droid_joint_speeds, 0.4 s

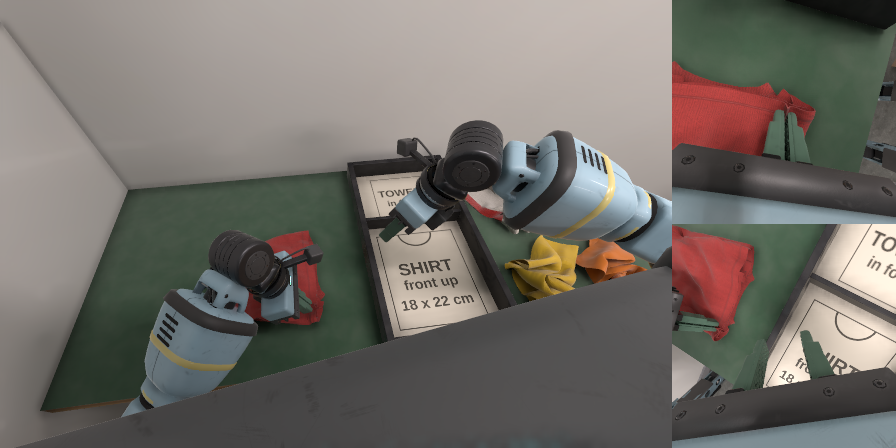R joints 60 54 -52 120 67 -79 23, 436 -215 941, 22 30 -93, 54 -83 -13, 40. L joints 36 1 -38 98 33 -100 -51, 383 -25 822, -5 -37 -93, -99 14 0, 2. Torso joints 484. Base. Head -15 52. Camera 129 -19 1399, 59 -16 -79, -26 -97 0

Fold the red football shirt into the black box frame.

[0.00, 0.00, 0.00, 0.00, 0.00, 0.00, 0.00, 0.64, -0.01, 0.03, 0.04, 0.15, -0.01, 0.05, 0.03, 1.00, 0.000, 0.000, 0.000, 0.000, 0.00, 0.00]
